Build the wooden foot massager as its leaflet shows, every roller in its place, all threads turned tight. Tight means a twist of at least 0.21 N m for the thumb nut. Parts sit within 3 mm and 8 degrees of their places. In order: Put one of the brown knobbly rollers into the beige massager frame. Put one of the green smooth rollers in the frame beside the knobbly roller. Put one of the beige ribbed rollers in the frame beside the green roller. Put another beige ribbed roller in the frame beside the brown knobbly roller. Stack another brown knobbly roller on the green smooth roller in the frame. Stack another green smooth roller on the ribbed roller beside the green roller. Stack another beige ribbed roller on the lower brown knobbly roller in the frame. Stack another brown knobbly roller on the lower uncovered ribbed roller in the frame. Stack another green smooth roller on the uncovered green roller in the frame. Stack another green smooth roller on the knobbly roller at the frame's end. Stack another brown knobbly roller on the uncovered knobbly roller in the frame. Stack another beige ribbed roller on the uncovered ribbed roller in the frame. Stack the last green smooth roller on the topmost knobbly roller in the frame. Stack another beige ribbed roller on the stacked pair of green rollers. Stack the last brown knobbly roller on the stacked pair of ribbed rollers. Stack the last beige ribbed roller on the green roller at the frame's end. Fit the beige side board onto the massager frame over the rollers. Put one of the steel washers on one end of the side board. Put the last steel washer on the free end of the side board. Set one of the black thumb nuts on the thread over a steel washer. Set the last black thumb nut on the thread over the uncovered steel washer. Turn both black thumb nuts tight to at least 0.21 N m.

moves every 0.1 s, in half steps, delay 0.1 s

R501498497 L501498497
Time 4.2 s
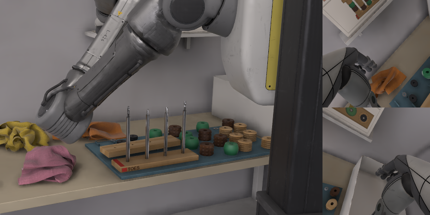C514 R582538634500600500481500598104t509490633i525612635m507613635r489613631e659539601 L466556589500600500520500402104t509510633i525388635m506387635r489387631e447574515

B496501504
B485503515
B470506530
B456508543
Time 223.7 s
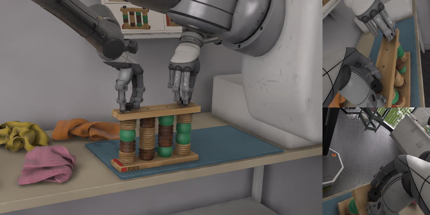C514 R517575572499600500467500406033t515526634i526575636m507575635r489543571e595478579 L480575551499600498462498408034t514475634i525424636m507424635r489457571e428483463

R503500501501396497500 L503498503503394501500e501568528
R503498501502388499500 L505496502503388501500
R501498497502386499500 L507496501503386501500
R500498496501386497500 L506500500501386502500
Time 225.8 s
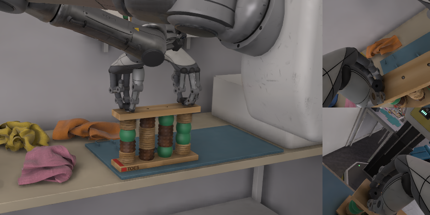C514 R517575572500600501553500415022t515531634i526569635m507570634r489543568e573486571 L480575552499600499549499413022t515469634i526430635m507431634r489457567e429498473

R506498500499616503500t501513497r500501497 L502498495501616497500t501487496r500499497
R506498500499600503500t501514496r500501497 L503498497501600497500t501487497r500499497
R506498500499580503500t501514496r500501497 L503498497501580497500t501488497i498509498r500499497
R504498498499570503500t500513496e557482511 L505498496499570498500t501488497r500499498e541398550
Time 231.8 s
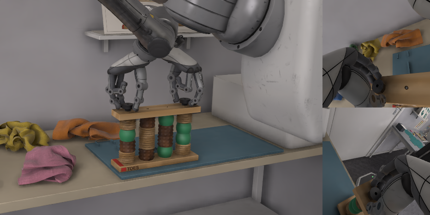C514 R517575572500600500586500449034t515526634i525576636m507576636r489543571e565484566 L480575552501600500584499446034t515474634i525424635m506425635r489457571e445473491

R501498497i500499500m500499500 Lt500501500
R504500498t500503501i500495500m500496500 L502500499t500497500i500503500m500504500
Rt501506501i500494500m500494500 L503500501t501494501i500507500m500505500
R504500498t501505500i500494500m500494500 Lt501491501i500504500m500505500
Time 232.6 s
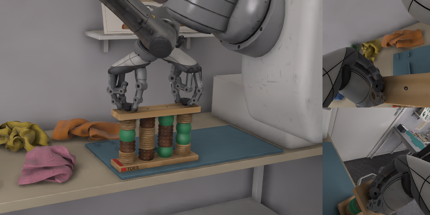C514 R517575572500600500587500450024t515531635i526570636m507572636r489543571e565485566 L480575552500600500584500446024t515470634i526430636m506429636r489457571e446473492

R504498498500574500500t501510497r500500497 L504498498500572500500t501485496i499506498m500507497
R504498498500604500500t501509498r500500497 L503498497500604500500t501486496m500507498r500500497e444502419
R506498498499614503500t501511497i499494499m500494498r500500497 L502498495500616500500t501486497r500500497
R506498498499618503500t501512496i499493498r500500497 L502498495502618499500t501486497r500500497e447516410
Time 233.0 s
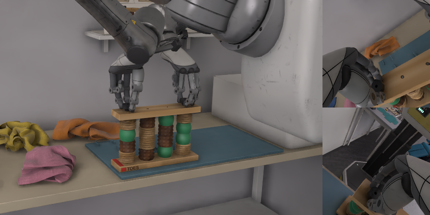C514 R517575572501600501549500413022t515532634i526570636m506571635r489543567e571487570 L480575552499600499545500411022t515468634i525431635m506429635r489457568e439473483

R506498498499618503500t501514496i499492498m500494498r500501497 L500498496502618499500t501487497r500500497
R506498498499618503500t501514496i499493498r500501497 L501498497502618499500t501487496r500499497
R506498498499618503500t501514496r500501497e602470524 L502498499501618497500t501487496r500499497
R506498498499618503500t501514496 L502498499501618497500t501487496r500499497
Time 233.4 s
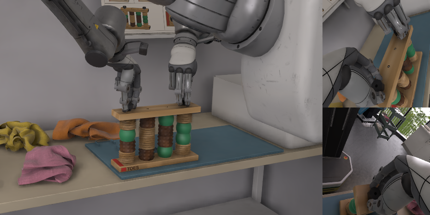C514 R517575572501600501468501405022t515531634i526569635m506570635r489544563e592484579 L480576552499600500464500407022t515468634i525431635m506429635r489456563e433473469

R506498498499616503500t501514496r500501498 L500496500501618497500t501486496r500499498e547474571
R505498496499618503500t501514496 L502496499499618498500t501486496e532516571
R504498494501616502500t501514496r500502499 L502496499498616501500t501486496r500498499e516554565
R501496493501616502500t500514496 L501498497498618501500t501486496e509582563
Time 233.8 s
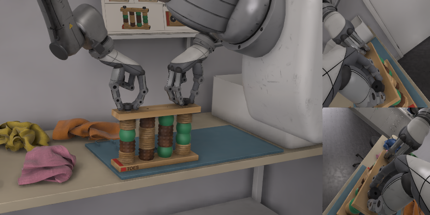C514 R517576572501600499408500461021t515532634i526569635m506570635r489546561e608475580 L480575552500600502406501465022t515469634i525432635m506430635r489455561e440468479

R501496493501616502500t500514496 L501498497498616501500t501485496e515590567
R500496494501618502500t500514496e442452470 L501498497496616502500t501485496
R500496496503618501500t500514496e440484482 L502498499498616501500t501485496
R501498497502616499500t500515496e449524498 L504498500498618501500t501486496
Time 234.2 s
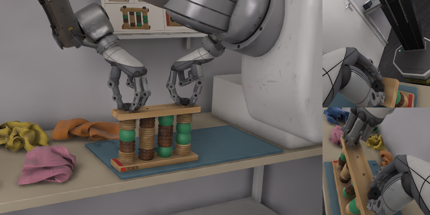C514 R517575571499600499409500542022t515531634i526568635m506569635r489547560e604463575 L480576552501600501411500545022t515469634i525432635m506430635r489453560e443482492

R505498496503616497500t500515496e439538500 L505498502499618503500t501486496
R504498494503616497500t500515496e412520481 L507498501499618503500t500486496
R501498493503616497500t500514496 L506498500499618503500t500485496
R501498493503588497500t500514497 L506496498499588503500t500486496
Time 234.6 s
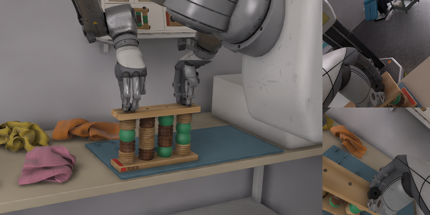C514 R517576572499600499470501595022t515532634i526569635m506570635r489547560e591467574 L480576552501600501474500597022t515469634i525431635m506430635r489453560e457483506

R502498495501544497500t500514497 L506498498498544501500t500486496
R503498497502512499500t500513497e481498491 Lt500486496
Rt500513496 L504498500t500490498i500502500m500504498
R501498497t500513496 Lt500489498i500503500m500505498
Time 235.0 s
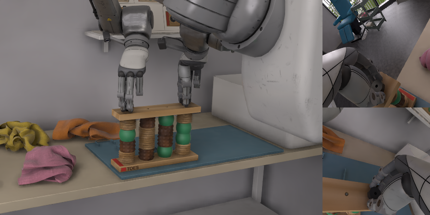C514 R517575571500600500499500600022t515532634i526569635m506570635r489547560e581467570 L480576552501600499503500600022t515469634i525431635m507430635r489453560e463481510

Rt500513496 Lt500489497i499504499m500506498
R501496497500494500500t500506499i499497499m500497499 L504498498501494502500t500495499i499502499m500503499
R502496499500484500500t500500501i500501500m500499500 L504496498501484502500t500501500i500500499m500501500
R502496499500458500500t500499500m500501500 L504496498500458500500m500499500
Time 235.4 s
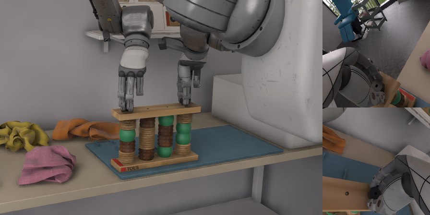C514 R517575571500600500496500600023t515531634i526570636m506571636r489547560e581467570 L480575552500600500500500600023t515469634i526430635m507429635r489453560e463481510

R502496499500426500500 L503496497500426500500t500501500i500499500
R504498498500404500500t500499500i500500499m500501500e586506533 L500498496500404500500m500498500
R506498498498396501500t500499500i500501500 L498498496502396499500t500501499i500498500m500498500
R505498496498394501500t499495500i500505500m500505500r500499501e592512526 L498498494502394499500t500502499i500497500m500497500
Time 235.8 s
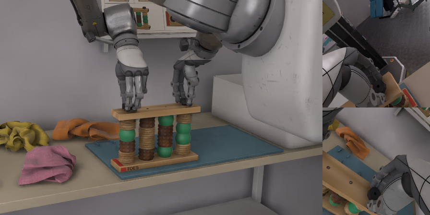C514 R517575571501600500445500584026t515530635i526572635m506572636r489547560e592467574 L480575553500600500449500586027t515471634i526429635m507427635r489453560e456483506

R504498498499394503500r500498505 L498498494501394497500t500502499
R502498499499394503500t500497500i499503500m501503499r500497507 L498498494501394497500e442492429
R503498501498396501500m501500500r500498507 L500498494502394499500t500501500m500499500r500501502
R503498501498396501500r500499505 L500498496502396499500i500499501r500502505
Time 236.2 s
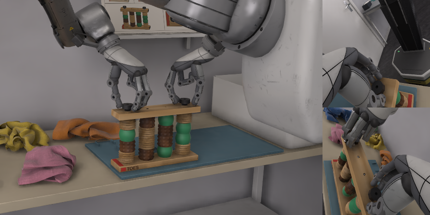C514 R517575571501600501403500523035t514525635i526576636m507577635r489544566e608469578 L480575552500600500404500528032t515474633i526426635m507425635r489453560e443483492

R503498501498396501500i500499500m500499500r500500504 L500498496502396499500r500503507
R503498501498396501500e461514499 L500498496502396499500t500500501i500499500r500502507
R501496502498394501500 L503498497502394499500r500501505
R503498501497394499500e441550505 L505498496502396499500r500500503
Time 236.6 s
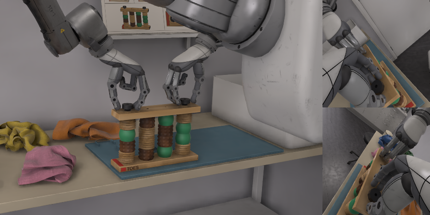C514 R517575571500600501413500451034t514525635i525575636m507576635r489544571e606468578 L479575552499600500411499455033t515474634i526425635m507424635r489456569e435477477

R502498499497396499500e440564506 L506496498502396499500r500500502
R505500502499422498500 L503496497503422501500
R503500501499462498500 L503496497503462501500
L503498497
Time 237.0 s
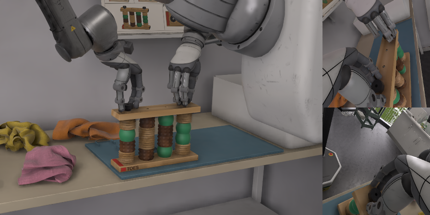C514 R518575572499600500458500409034t514525635i526575636m507576635r489544571e596477578 L480575551500600500454500411033t515474634i526425635m507424635r489457571e436468472

hold
hold
hold
hold
L504498500
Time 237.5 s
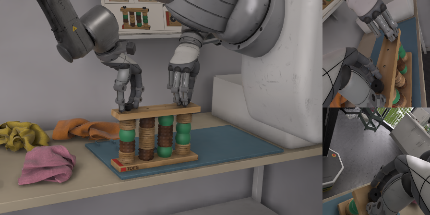C514 R517575572500600500459500409034t514525635i526575636m507576635r489544571e594478578 L480575551500600500455500411033t515474634i526425635m507424635r489456571e436467472

hold
L504498498
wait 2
R502498499t501504500i500498500m500498500 L501498502t500497500i500501500m500502500
R501500502t501506500i500495500m500495500 Lt501495500i500504500m500505500
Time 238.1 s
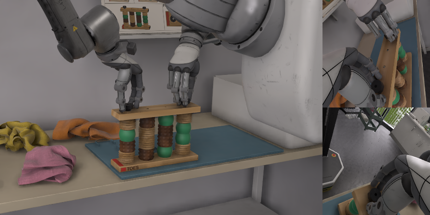C514 R517575572500600500459500409034t514525635i526575636m507576635r489544571e594478578 L480575551500600500455500411033t515474634i526425635m507424635r489456571e436467472

Rt501506500i500495500m500495500 L501500502t501495500i500504500m500505500
Rt501505500i500494500m500495500 Lt501495500i500504500m500505500
Rt500502499i500499499m500498499 Lt500501500i500504500m500501500
R504498498500508500500t501508498i499497499m500496498r500500499 L504498498500506500500i500504500
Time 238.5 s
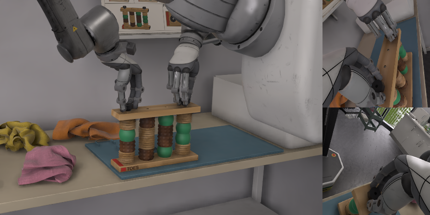C514 R517575572500600500459500409024t515530635i526570636m507572636r489544571e594478578 L480575552500600500455500411025t515470635i526429635m507429636r489456571e436467473

R504500498500544500500t501513496i499495498m500494497r500500497 L502498499500542500500t500496499i499500500m500503499
R503498497500582500500t501515496i499494499m500493498 L502498499501580502500t501490498i499502499m500505498r500500498
R503496497500602500500t501514496i499494499r500500497 L499498498500600500500t501485496i499504498m500507497r500500497
R505498496501608502500t501514496m499493498r500500497 L500498500500606500500t501484496i499506498m500508497r500500497e506552545
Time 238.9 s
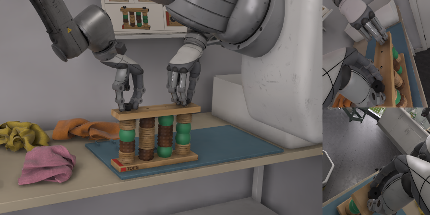C514 R517576572501600500435500424022t515532634i525569635m507571635r489544569e600475579 L480575552500600500432500427024t515470634i525431635m507429636r489456571e434472472

R503498497501610502500t501514496r500500497 L500498500500606500500t501485496r500500497
R503496497501610502500t501514496r500500497 L503498501500606500500t501486496r500500497
R503498497501608502500t501514496r500501497 L503498501498606501500t501486496r500500497
R500498496501608502500t501514496r500501497 L502498499498606501500t501486496r500499497
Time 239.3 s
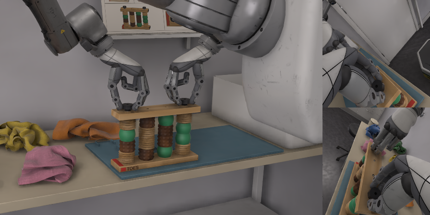C514 R517575572500600499400500491022t515532634i525569635m506571635r489544565e608468578 L480576552500600501400500493022t515469634i525431635m507430635r489456567e437481482

R500496496501608502500t501514496r500501497e461502495 L504498500498604501500t501486496r500499497
R500498496502610499500t501514496e446514497 L504498500498606501500t501486496r500499497
R503498497501610497500t501515496r500501498 L504496500498606501500t501486496r500499497
R503498497501608497500t501514496r499502499e404498473 L504496500499606503500t501485496e573500569
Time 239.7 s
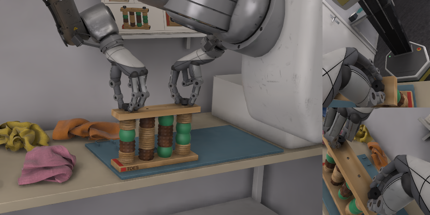C514 R517575572499600499423500563022t515531634i525569635m506570635r489545561e602467577 L479576552501600501422500563022t515469634i525431635m507430635r489455563e447485498

R500498496503608497500t500514496 L506498500499606503500t500486496r500499499
R500496496504602498500t500514496e402500463 L506496500499600503500t500486496r500499499
R502498495504566498500t500514496 L506496500498566501500t500486496
R501498497501526497500t500514496i499494498 Lt500486496
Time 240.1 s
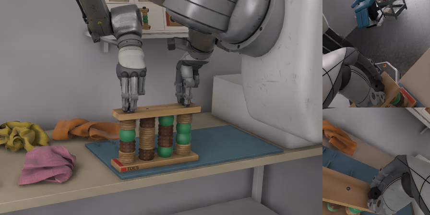C514 R517575572499600499487501599022t515532634i525569636m506570635r488547560e584467571 L480576552501600500484500599022t515469634i525431635m507430635r489454560e459483508

R501498497t500514496 L504496500501506502500t500486496
Rt500513496 Lt500486496
Rt500513496 L506498498t500486496
Rt500510497i499495498m500495498 L506496498500498500500t500490497i500504499m500506498
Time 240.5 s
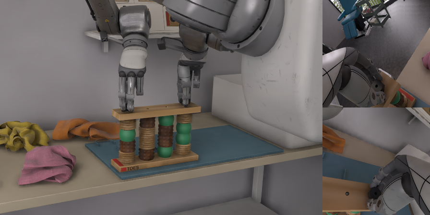C514 R517576571500600500498500600022t516532634i525570635m506571635r488547560e581467570 L480576553501600500496500600022t515468634i525431635m507429635r489454560e461482510

R501496497501492502500t500503499i500498499m500498499 L506496498500490500500t500496499i500501499m500502499
R502496499501478502500t500499500i500501500m500501500 L504496498500478500500t500501500i500499500m500499500
R502496499500448500500e545498518 L504496498500458500500
R504496498500420500500i500501500m500501500 L504496498500438500500t500501500i499499500m500499500
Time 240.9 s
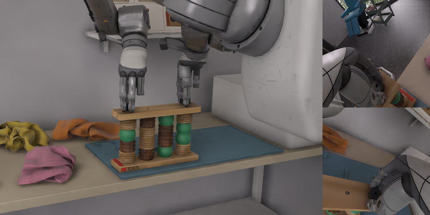C514 R517575571500600500491500600024t515531634i526570635m506572635r488547560e583467571 L480576553500600500489500599024t515469634i526430635m507428636r489454560e460483509

R506496498500404500500t500499500i500501500e588506532 L501496497500428500500e466514475
R506498500498402501500t500498500i500503500m500503500 L501498497502426499500t500502500i500498500m500497500
R504500500498402501500t499496500i500504500m500504500e584512525 L499498498502426499500t500503500i500497500m500497500
R504500500499402503500i500503500 L498498496500426500500t500503500
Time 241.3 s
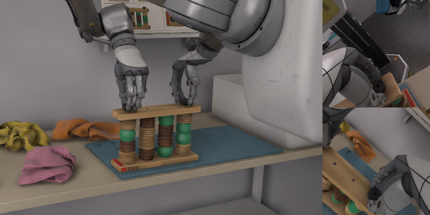C514 R517575571501600500435500576027t515529634i526572635m506574636r488547560e598467576 L480575553500600500444500583028t515471634i525428635m507427636r489454560e453484504

R504498498498400501500m500501500r500498505 L498498494500426500500i500499500r500501502
R504498500498400501500r501497507 L500500494502426499500i500499500r500501506
R503498501498402501500r501497507 L500500496502426499500r500501506e462492451
R503498501498408501500r500499505 L498498496502432499500r500501506
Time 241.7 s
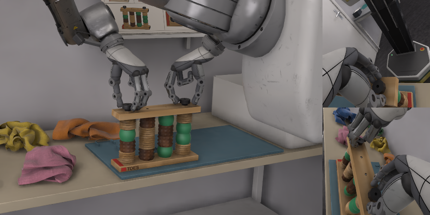C514 R517575571501600501401501515033t515526634i526575635m506576636r489545565e609468578 L480575552500600500410500543033t515474634i525426635m507425636r489455563e444484494

R503498501498440501500r500500504 L498498496502456499500r500501505
L501498497r500501504
Lr500501503
hold
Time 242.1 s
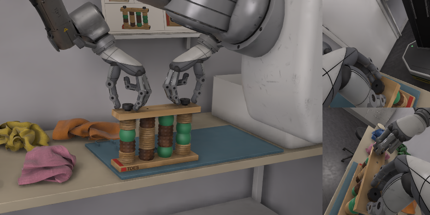C514 R517575572500600500404500471033t515526634i526575635m506576636r489544571e607468578 L479575552500600500401500512033t515474634i525425635m507425636r489456570e439482487

Rt500501500i500499500m501498500 Lt500498500m500503500
Rt501505500i500495500m501494500 L503500497t501495500i501503500m500506499
R501500497t501508500i500492500m500491500 Lt501492500i501507500
Rt501509500i500495500m500494500 Lt501496500i500510501m500505500
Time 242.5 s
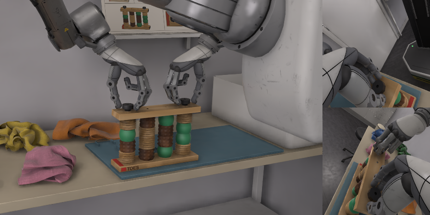C514 R518575572500600500404500472030t515528634i526574635m507574636r489544571e607468578 L480575552500600500401500512029t515472634i525426635m507428635r489457571e439482487

Rt500499500m500500499 Lt500496499i499500500m500503499
Rt501513496i499494498m500492496r500500499 Lt501483495i499503498m499508497r500500497
Rt503528489i498487495m499484493r500500497 Lt503473490i498508496m499513494
Rt504533486i497484494m499482492 Lt502473490i499510496r500500497
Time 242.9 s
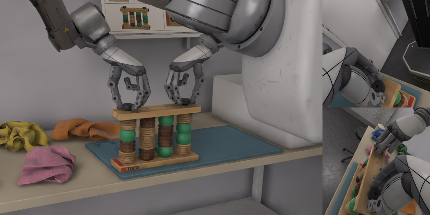C514 R518575572500600500404500472023t515531634i526569635m507571635r489544571e607468578 L480575552500600500401500512023t515469634i525430635m507430635r489457571e439482487

R502498499500506500500t502526490i498488496m499486494r500500497 L504498498500506500500t502473489i498511496m500514494r500500497
R501498497500536500500t502526490r500500497 L504498498500538500500t503470488i498512496m500515493r500500497
R501498497500570500500t502526490r500500497 L504498498500576500500t503466485i498514495m500517492r500500497
R501498497501588502500t503530488i498486495m500485494r500501497e506508504 L504498500500596500500t503465484i498515495m499518492r500499497
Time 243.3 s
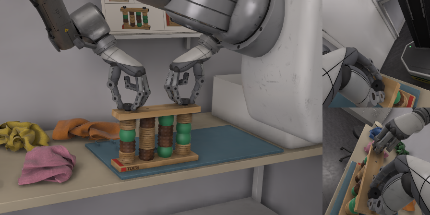C514 R517575572500600500402500481020t516532634i526568635m506570635r489544567e608468578 L479576552500600501403500522020t516467633i525431634m506430635r489457566e441483489

R502498499501594502500t503534486i497484495m500483493r500501497 L504498500498600501500t503465484m499518492r500499497
R501498497501594502500t504537484i497482494m499481492r500501497 L504498500499600503500t503465485r500499497
R500498496500594500500t504537483i497483494r500501497e446500490 L504498500499600503500t503466485e568498564
R498498496502592499500t504537483 L504498498499600503500t503466485r500499498
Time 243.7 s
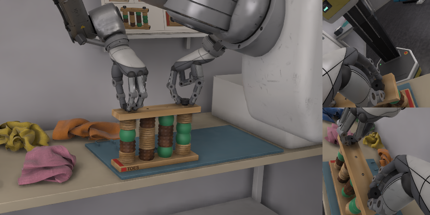C514 R517575572499600499410500544020t516532634i526568635m507569635r489545563e608469579 L480576553501600501439500579020t516466633i525431634m505431635r489456562e451486502

R498498496502588499500t504537483r500501499e420494480 L504498498498594501500t502466485
R501498497502558499500t504537483 L504498498498562501500t502466485r500498499
Rt504537483i496483493 Lt502466485
Rt504536483 L503498497501506502500t502466485
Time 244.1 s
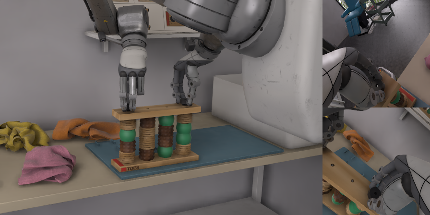C514 R517575571499600500448500585019t516533633i527568635m506569635r489546561e596468576 L480576553501600500494500600020t516466633i525430634m505431635r489454560e461483510

Rt504536483 Lt502466485
Rt504537483 Lt502466485i498516494
Rt502528489i497487495m500486494 Lt501474490i499512496m501514494
R499498498500492500500t501510497i499495498m500495498 L503496497500494500500t500491497i500504499m500505498
